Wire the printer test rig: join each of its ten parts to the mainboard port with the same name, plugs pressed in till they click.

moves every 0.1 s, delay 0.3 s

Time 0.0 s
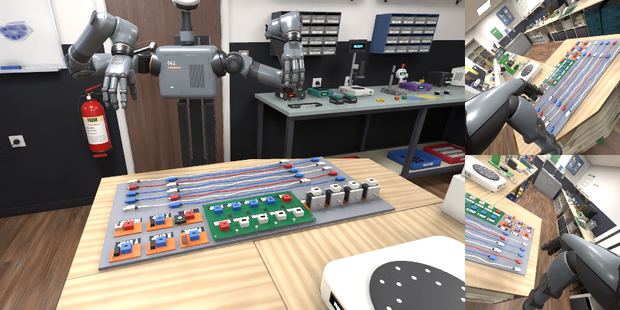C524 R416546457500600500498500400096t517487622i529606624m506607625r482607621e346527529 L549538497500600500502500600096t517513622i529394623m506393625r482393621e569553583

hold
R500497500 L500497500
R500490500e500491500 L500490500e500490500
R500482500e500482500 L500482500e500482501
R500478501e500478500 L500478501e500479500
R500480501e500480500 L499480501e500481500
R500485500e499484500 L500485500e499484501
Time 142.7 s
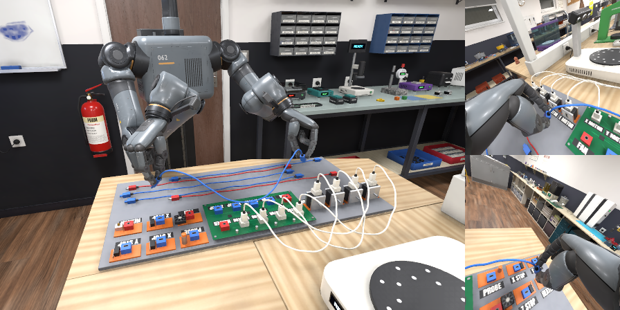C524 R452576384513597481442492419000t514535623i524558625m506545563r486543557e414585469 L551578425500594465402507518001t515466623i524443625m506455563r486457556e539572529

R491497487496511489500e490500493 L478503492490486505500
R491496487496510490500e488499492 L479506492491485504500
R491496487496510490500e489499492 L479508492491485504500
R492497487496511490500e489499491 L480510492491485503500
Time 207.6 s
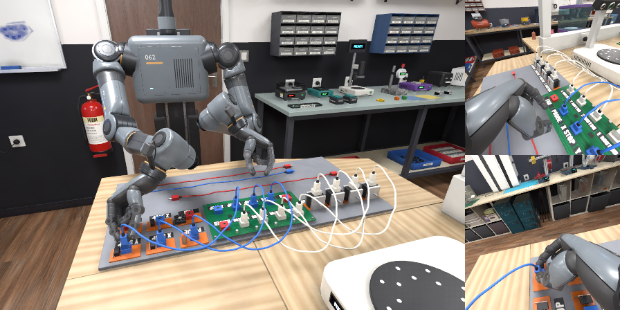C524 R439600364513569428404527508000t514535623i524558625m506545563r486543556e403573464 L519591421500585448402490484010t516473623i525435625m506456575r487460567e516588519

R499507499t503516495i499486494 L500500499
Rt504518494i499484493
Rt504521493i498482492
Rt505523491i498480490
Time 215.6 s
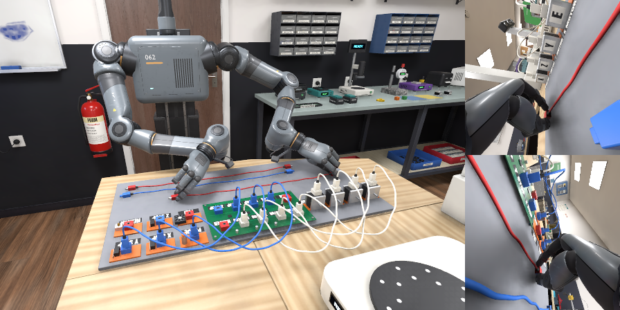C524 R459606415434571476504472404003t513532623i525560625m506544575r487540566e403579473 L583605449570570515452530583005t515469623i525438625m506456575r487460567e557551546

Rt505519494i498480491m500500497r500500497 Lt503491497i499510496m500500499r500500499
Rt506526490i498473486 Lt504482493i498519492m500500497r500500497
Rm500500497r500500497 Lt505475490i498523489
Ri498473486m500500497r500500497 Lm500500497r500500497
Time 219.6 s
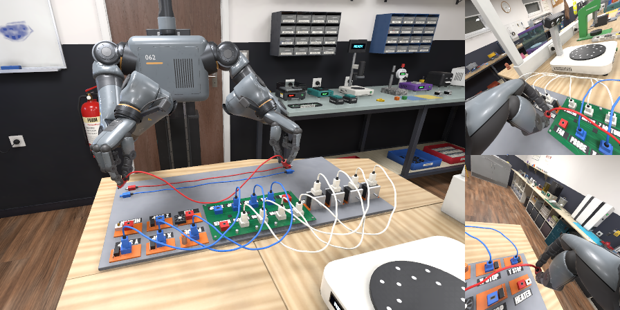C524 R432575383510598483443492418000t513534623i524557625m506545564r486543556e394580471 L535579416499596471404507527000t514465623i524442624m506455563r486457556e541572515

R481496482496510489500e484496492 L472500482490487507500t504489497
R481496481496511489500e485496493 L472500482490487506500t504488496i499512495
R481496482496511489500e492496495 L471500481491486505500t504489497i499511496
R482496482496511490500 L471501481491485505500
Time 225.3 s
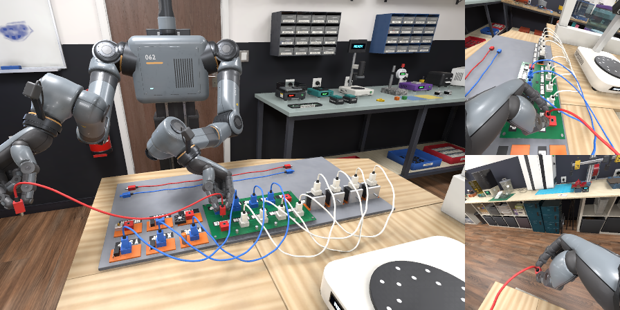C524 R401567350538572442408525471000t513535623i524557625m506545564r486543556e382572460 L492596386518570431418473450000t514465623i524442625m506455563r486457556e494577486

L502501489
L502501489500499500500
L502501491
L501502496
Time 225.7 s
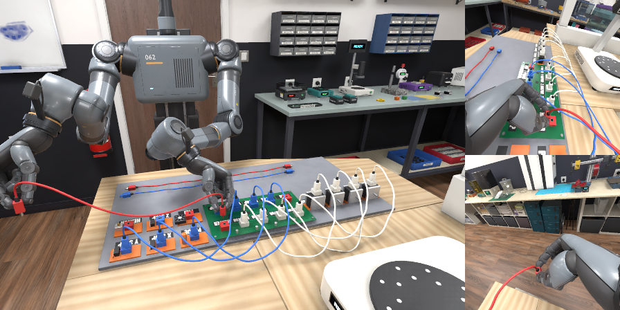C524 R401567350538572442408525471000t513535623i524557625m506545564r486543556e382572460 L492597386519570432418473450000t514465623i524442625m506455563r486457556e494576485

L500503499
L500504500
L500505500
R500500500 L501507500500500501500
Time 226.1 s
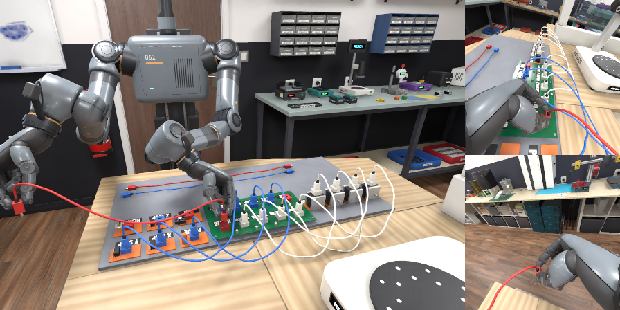C524 R401567350538572442408525471000t513535623i524557625m506545564r486543556e382572460 L493597382519571432419473449000t514465623i524442625m506455563r486457556e493574482

L501508499500500502500t504485495i499515494
Lt504482494i498517493
L501506499t505479493i499520492
Lt505477491i498522490
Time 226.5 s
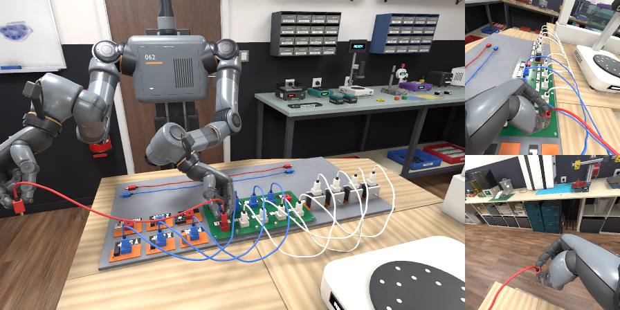C524 R401567350538572442408525471000t513535623i524557625m506545564r486543556e382572460 L493599382519570431419472449000t514465624i524442625m506455563r486457556e493574483

Lt506475490i498524488
Lt506473489i498525487
hold
Li498524488
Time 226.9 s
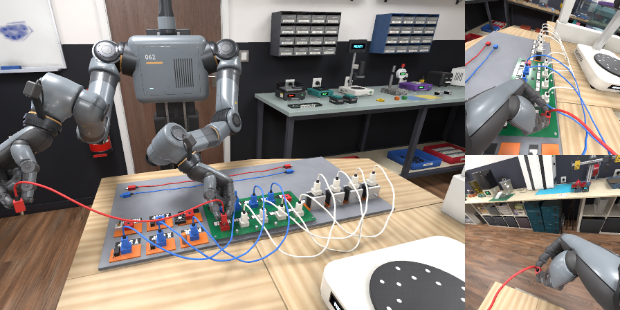C524 R401567350538572441408525471000t513535623i524557625m506545564r486543556e382572460 L493599382519570431419471449000t513465623i524443625m506455563r486457556e493574483

hold
hold
hold
hold
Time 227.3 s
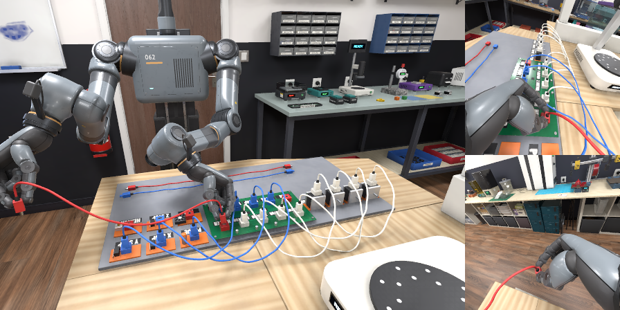C524 R401567350538572441408525471000t513535623i524557625m506545564r486543556e382572460 L493599382518570431419471449000t511464623i524445624m506455563r486457556e493574483

hold
Rt504513496i499488496 L503508498502500503500
L504511498503500506500
L504514498503500505500
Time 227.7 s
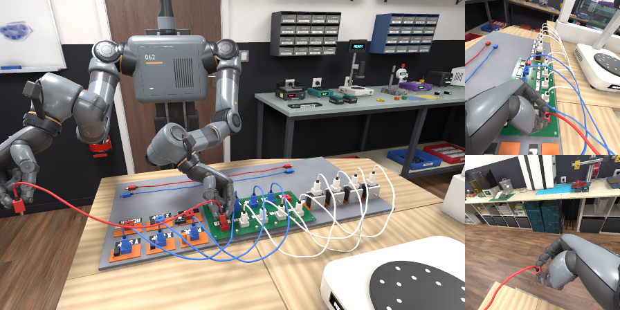C524 R401567350538572441408525471000t513535623i524557625m506545564r486543556e382572460 L493599382518570431419471449000t510464623i524445624m506455563r486457556e493574483

L504516498502500503500
hold
hold
R501502497501500500500 L502513497
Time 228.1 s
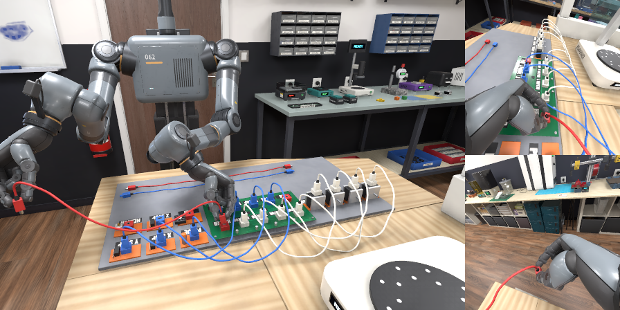C524 R401567351538572441408525471000t512535623i524557626m506545564r486543556e382572460 L493600382515572432420468449000t509465623i524446624m506455563r486457556e493574483

R501502497
L502513497502500500500
hold
L502511497
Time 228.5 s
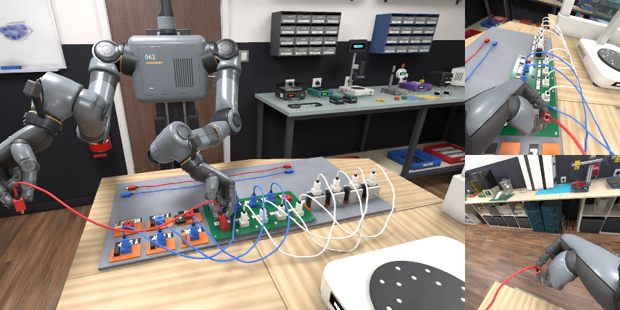C524 R401567351538572442408525471000t512535623i524557626m506545564r486543556e382572460 L494600382514571431421467449000t508465623i524448623m506455563r486457556e493575483

L502500498
L502489499e504497496
L500488505
L498491513t511476491i498519490
L498497512t511483495i499513494
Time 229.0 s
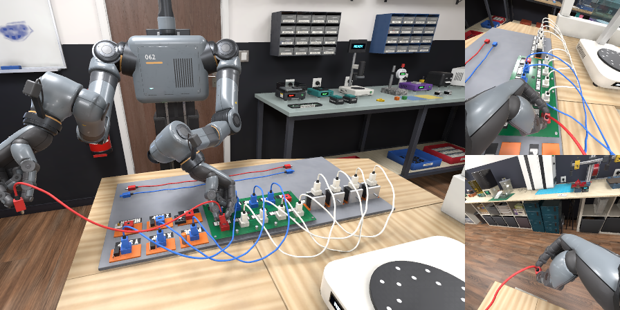C524 R401567350538572442408525471000t512535623i524557626m506545564r486543556e382572460 L494600382514572432421467449000t508465623i524447623m506455563r486457556e493574483

Lt510487497i499509497
R500501499
hold
hold
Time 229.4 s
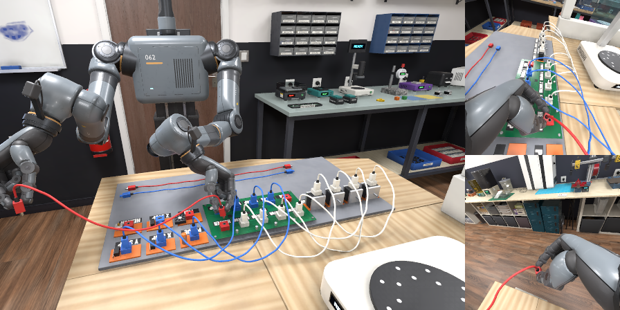C524 R401567350538572442408525471000t512535623i524557626m506545564r486543556e382572460 L493596385514573433421467449000t508464622i524446624m506455563r486457556e494576485

L500499501
hold
hold
hold
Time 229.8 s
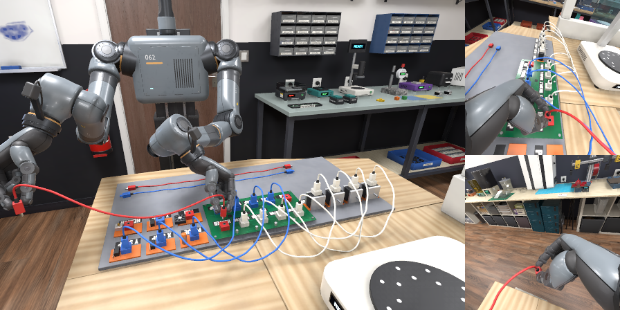C524 R401567350538572442408525471000t512535623i524557626m506545564r486543556e382572460 L493597385514573433421468449000t511464623i524443625m506455563r486457556e494576485

hold
hold
L500500497503496499500
L499501493505492498500
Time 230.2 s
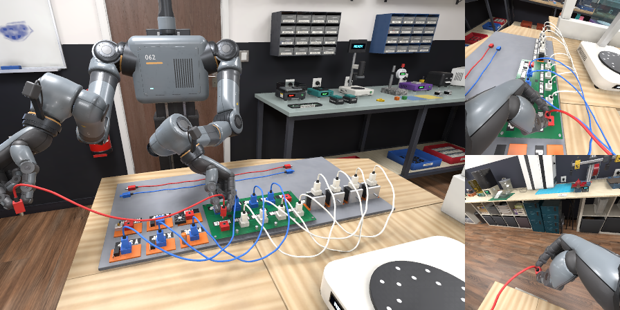C524 R401567350538572442408525471000t512535623i524557626m506545564r486543556e382572460 L493596385514573433421468449000t511464623i524443625m506455563r486457556e494576485

L498502491506492497500e491480478
L499502491506492498500e495479479
L501502495503495499500e497487487
L501503500
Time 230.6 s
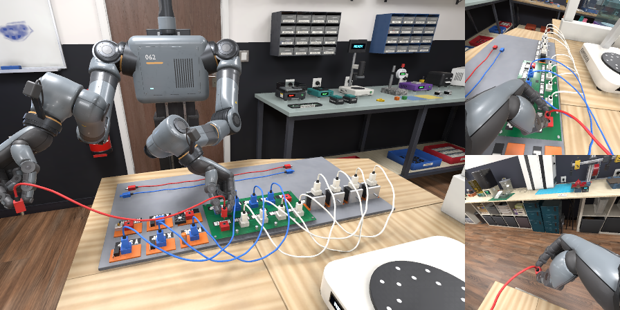C524 R401567350538572442408525471000t512535623i524557626m506545564r486543556e382572460 L493597384519575437423471443000t511464623i524443625m506455563r486457556e491573481

L500504501500500500500
L500505500
L501506499500500501500t506485496i499514494
L501508499500500503500t506482495i498517493
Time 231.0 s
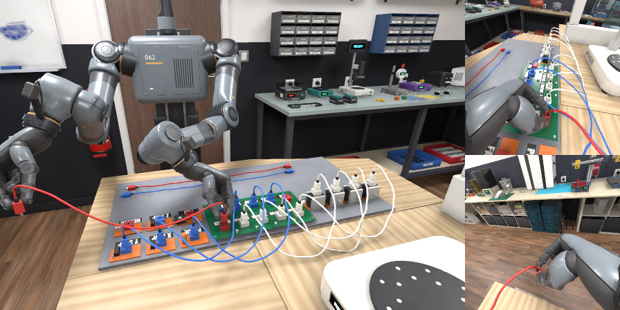C524 R401567350538572442408525471000t512535623i524557626m506545564r486543556e382572460 L493598381525578442427476436000t512465623i524443625m506455563r486457556e490567475

Lt507479493i499519491
L501506500t507476491i498521490
Lt507474490i498523489
Lt508472488i498525487
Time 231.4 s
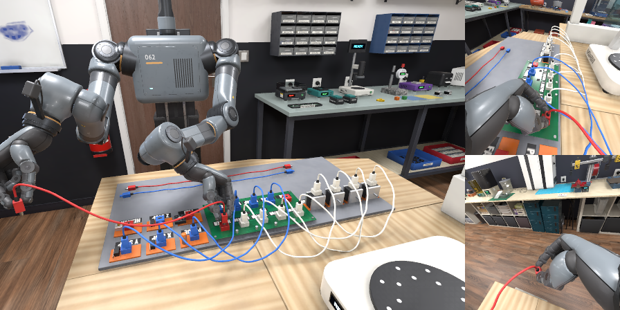C524 R401567350538572442408525471000t512535623i524557626m506545564r486543556e382572460 L493599381524578442428474436000t512465624i524444625m506455563r486457556e490567475

Lt509472489
hold
Lt510473489
hold
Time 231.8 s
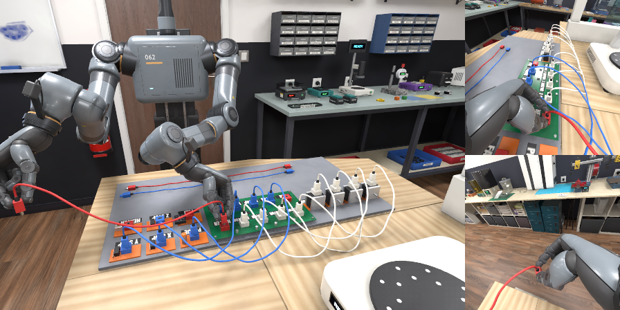C524 R401567350538572442408525471000t512535623i524557626m506545564r486543556e382572460 L493599381524578442428474436000t510464623i524445624m506455563r486457556e490567476

L502506499
L503508499501500502500
L504511499502500504500
L504514499502500504500
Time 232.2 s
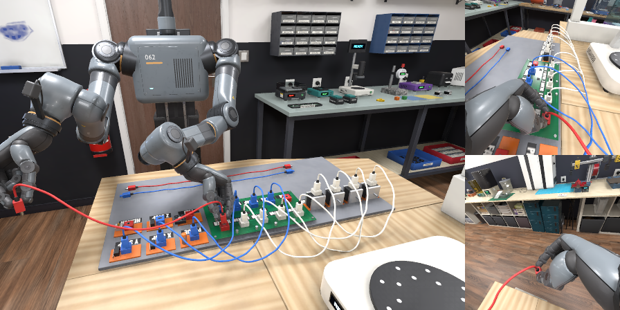C524 R401567350538572442408525471000t512535623i524557626m506545564r486543556e382572460 L493599381524578442428474436000t509464623i524445624m506455563r486457556e490567476

L504516498
hold
L503514498502500500500
hold
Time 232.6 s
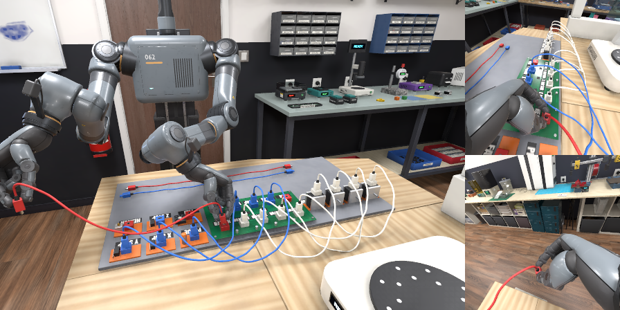C524 R401567350538572442408525471000t512535623i524557626m506545564r486543556e382572460 L493600381521578442429472436000t508464623i524447624m506455563r486457556e490567476

hold
L503513498
hold
L503511498
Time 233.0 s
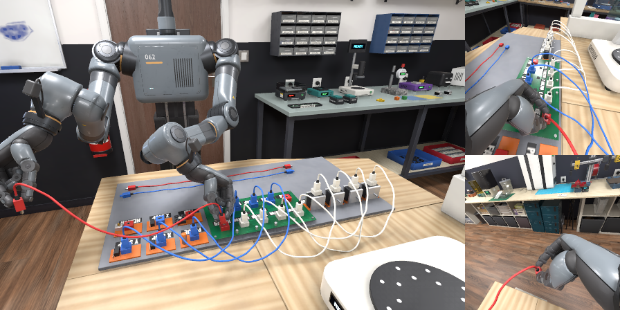C524 R401567351538572442408525471000t512535623i524557626m506545564r486543556e382572460 L494600381521578441429471436000t507465623i524449623m506455563r486457556e490567476

L502500498
L502489500
L501488506
L499491513t512475491i498519491
L498496511t512482495i499512495
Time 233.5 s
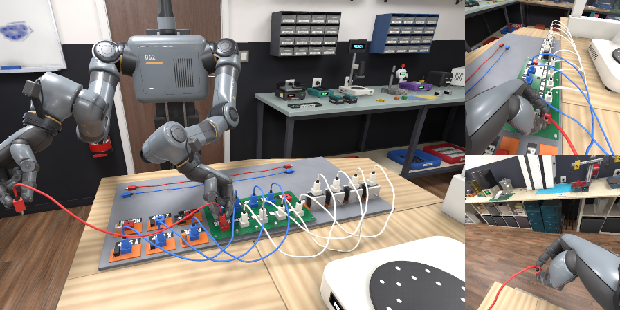C524 R401567350538572442408525471000t512535623i524557626m506545564r486543556e382572460 L494600381521579442429471436000t507465623i524448623m506455563r486457556e490567476

Rt506512496i499487495 Lt511487497i499509496
Lt511486497i499510496
L500501499
hold
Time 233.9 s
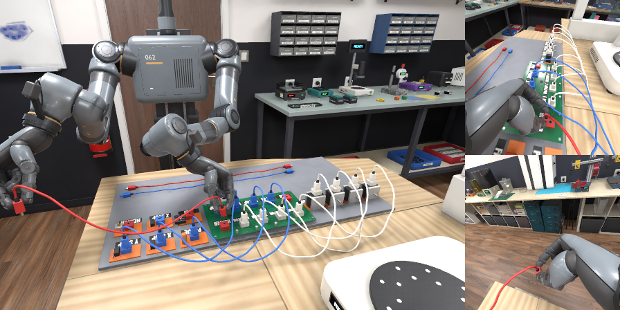C524 R401567350538572442408525471000t512535623i524557626m506545564r486543556e382572460 L494596384520579443429472436000t507464622i524447624m506455563r486457556e491570478

hold
hold
hold
hold
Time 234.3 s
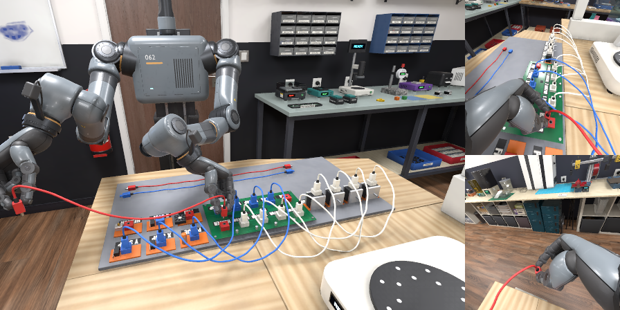C524 R401567350538572442408525471000t513535623i524557626m506545564r486543556e382572460 L494596385521579443429472435000t511465624i524444625m506455563r486457556e491570478

hold
L500502494499500497500
L500504489498500495500
L499505492
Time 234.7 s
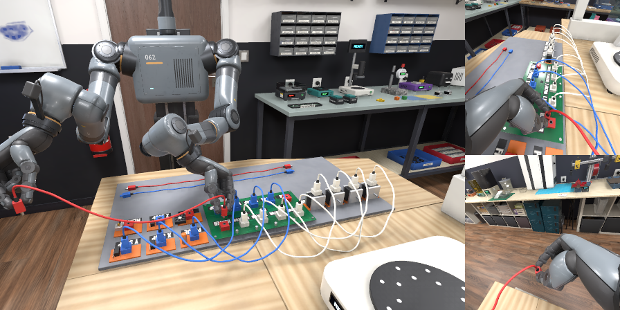C524 R401567350538572442408525471000t513535623i524557626m506545564r486543556e382572460 L493596385521579443429472436000t511465624i524444625m506455563r486457556e491570478

L499505497
L500504500
L500505500
L501507500t507484495i499514494
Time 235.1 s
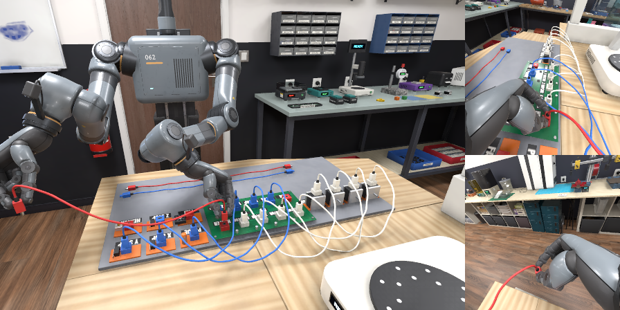C524 R401567350538572442408525471000t513535623i524557626m506545564r486543556e382572460 L494597382524578442428474436000t511465624i524444625m506455563r486457556e490567476

L501508499500500502500t507481494i499517493
L502508499t507478493i498519492
Rt504512496 L501508499t508476491i498521490
Lt508473490i498523488
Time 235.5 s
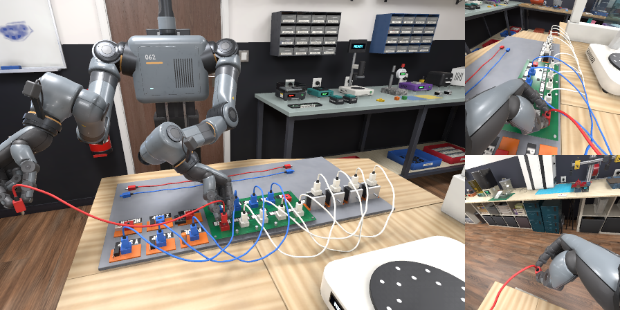C524 R401567350538572442408525471000t513535623i524557626m506545564r486543556e382572460 L493599381524577441428474436000t511465624i524444625m506455563r486457556e489568476

Lt509471489i498525487
hold
hold
hold
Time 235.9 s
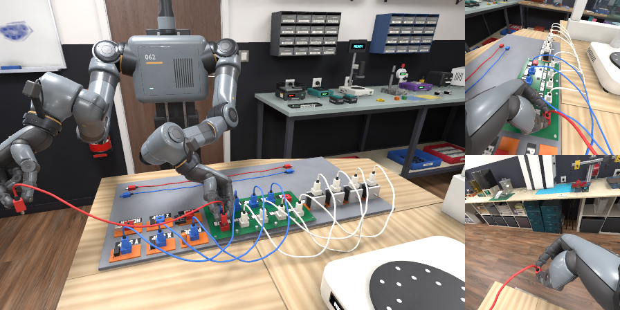C524 R401567350538572442408525471000t513535623i524557625m506545564r486543556e382572460 L493600381523577441428472436000t510465623i524446625m506455563r486457556e490568476

hold
hold
hold
L501503499
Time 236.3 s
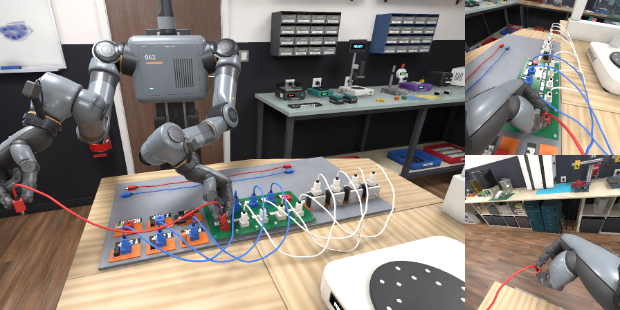C524 R401567350538572442408525471000t513535623i524557625m506545564r486543556e382572460 L493600381523577441428472436000t508464623i524447624m506455563r486457556e490568476

L500500500t511472489
Lt511480493i499515492m500501503r500501502
Lt508496498i500500498m500502507r500501505
Lt509507501i501489501m500499508r500502509
Lt509508501i501489501m500500509r500501508
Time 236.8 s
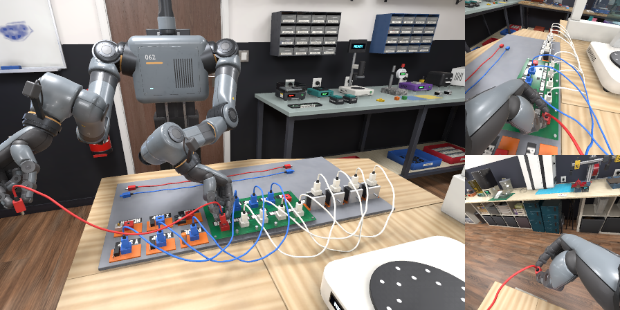C524 R401567350538572442408525471000t513535623i524557625m506545564r486543556e382572460 L493599381523577441428473436000t507464623i524447624m506455563r486457556e490568476

Lt507508501i501490501
Lt502504500i500495500r500500502
Lt500501500i500499500
L500499500499501499500i500501500
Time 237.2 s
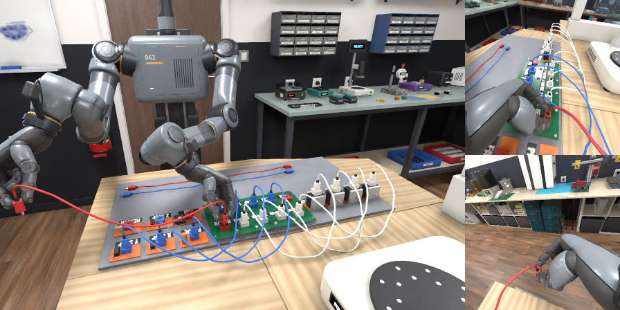C524 R401567350538572442408525471000t513535623i524557625m506545564r486543556e382572460 L493600381523578441428473436006t515469624i525438625m506456572r487460565e489568476

L499499501498504498500
L499499501498507497500i500501500e511508507
L499500501497508496500
L500500501497509496500
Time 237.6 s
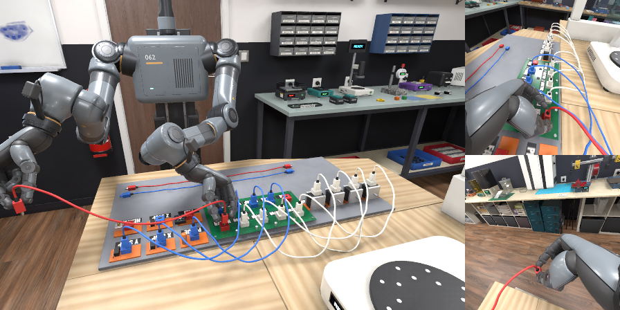C524 R401567350538572442408525471000t513535623i524557625m506545564r486543556e382572460 L493600381523577441428473437011t517473624i525434625m506456575r487460567e490568476

L499500501497509496500
L499499501497508496500
L499500501498505497500
L500500500
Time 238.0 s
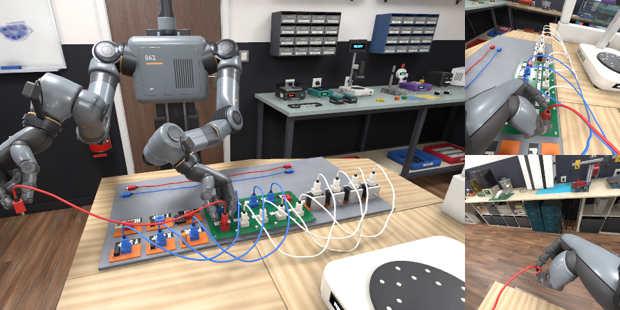C524 R401567350538572442408525471000t513535623i524557625m506545564r486543556e382572460 L493599381520574435419475447011t517473624i525435625m506456575r487460567e494572480

hold
hold
hold
L502496499
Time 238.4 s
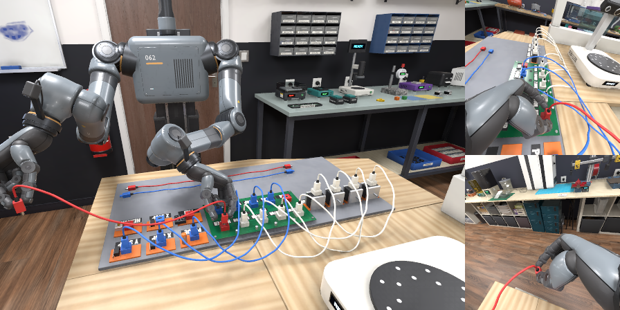C524 R401567350538572442408525471000t513535623i524557625m506545564r486543556e382572460 L492599381518571432414477454011t517473624i525435625m506456575r487460567e497574482

L504493499
L505492498499500500500
L505493498
L503496499
hold
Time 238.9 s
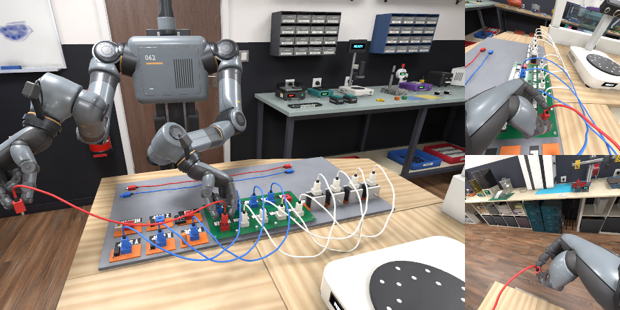C524 R401567350538572442408525471000t513535623i524557625m506545564r486543556e382572460 L493597381518571432414477454011t517473624i525435625m506456575r487460567e497574482

Rt503512497 Lt500497500i500502500
Lt500494500i500504500
Li500504500
Lt500495500i500505500
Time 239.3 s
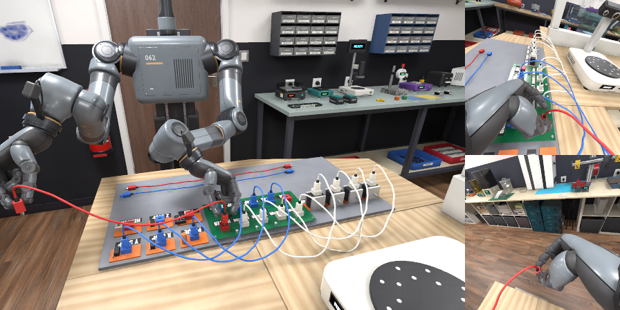C524 R401567350538572442408525471000t513535623i524557625m506545564r486543556e382572460 L495596380517570431414476454011t517473624i525435625m506456575r487460567e498573481

Lt500495500i500505500
Lt499495500i499505500
Lt499495500i499505500
Lt499500500i500505500
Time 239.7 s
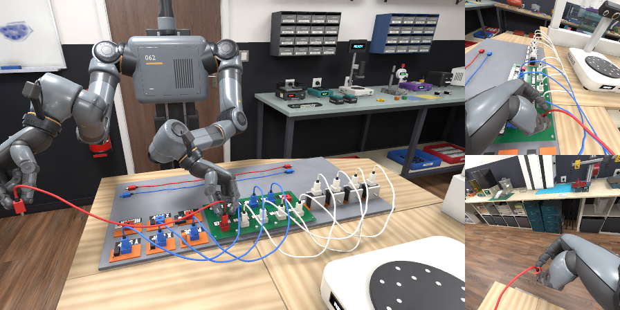C524 R401567350538572442408525471000t512535623i524557625m506545564r486543556e382572460 L495596380518570431414476454003t517467624i525439625m506456575r487460567e498573481

Li500505500
Lt500495499i499504499m500500499
Lt501489497i499508497m500500498r500500498
Lt501484495i499511495m500500497r500500497
